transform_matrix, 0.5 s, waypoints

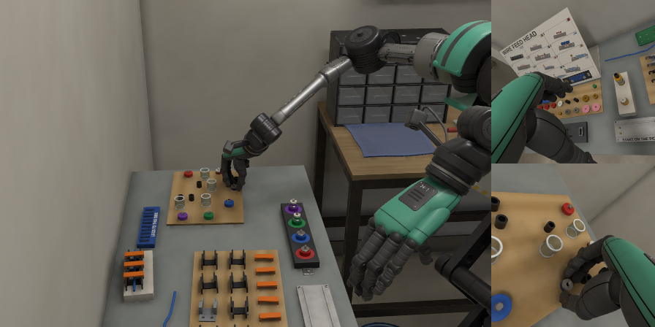R 432 -590 21, 1 0 -100, 23 -97 1, 19, tips 15 30 124, 23 64 126, 6 64 125, -10 40 66, -21 39 59. L 564 191 321, 0 0 -100, -100 0 0, 96, tips 15 12 123, 21 -106 124, 4 -106 125, -13 -107 122, -28 -104 102. Base. Camera 1029 693 827, -39 -79 -47, -90 44 0
right matrix: 0.973 0.231 0.005 0.432 0.231 -0.973 -0.004 -0.590 0.004 0.005 -1.000 0.021; gripper: 0.019; thumb: 0.015 0.030 0.124; index: 0.023 0.064 0.126; middle: 0.006 0.064 0.125; ring: -0.010 0.040 0.066; little: -0.021 0.039 0.059
left matrix: -0.001 -1.000 -0.002 0.564 -1.000 0.001 -0.002 0.191 0.002 0.002 -1.000 0.321; gripper: 0.096; thumb: 0.015 0.012 0.123; index: 0.021 -0.106 0.124; middle: 0.004 -0.106 0.125; ring: -0.013 -0.107 0.122; little: -0.028 -0.104 0.102
base: 0.000 0.000 0.000

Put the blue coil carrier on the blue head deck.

right matrix: 0.973 0.232 0.006 0.432 0.232 -0.973 -0.004 -0.590 0.005 0.005 -1.000 0.021; gripper: 0.007; thumb: 0.015 0.035 0.124; index: 0.024 0.058 0.126; middle: 0.006 0.056 0.125; little: -0.022 0.039 0.059
left matrix: -0.001 -1.000 -0.002 0.564 -1.000 0.001 -0.002 0.192 0.002 0.002 -1.000 0.321
